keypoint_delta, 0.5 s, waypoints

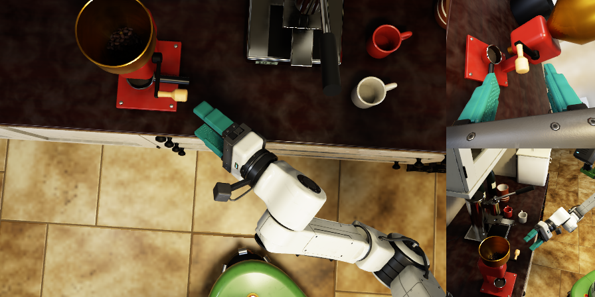R -39 803 114, -71 30 63, 3 -89 46, 61. Camera 1891, 0 100 8, 100 0 0

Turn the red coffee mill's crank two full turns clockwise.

R518492484500501500500501500
